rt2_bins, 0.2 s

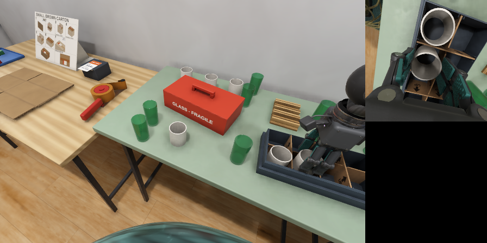R 480 -249 94, 0 0 -100, 99 -13 0, 57. Base. Camera 129 20 497, 69 19 -70, 26 -96 0

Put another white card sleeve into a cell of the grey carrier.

0 128 128 126 128 128 128 125 128 128 128
